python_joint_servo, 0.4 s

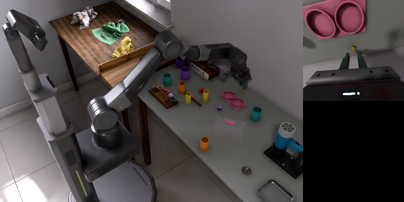R joints 10 59 45 0 54 0, 802 -202 49, 36 -6 -93, 17 98 0, 24. Torso joints 351. Base. Camera -240 -916 1068, 39 62 -69, 82 -57 -5
arm.servo_j([0.182, 1.037, 0.778, 0.004, 0.945, -0.008])
arm.gripper.move(0.024)
torso.move(0.351)
base.move(0.000, 0.000, 0.000)

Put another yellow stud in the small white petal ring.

arm.servo_j([0.182, 1.046, 0.780, 0.004, 0.934, -0.008])
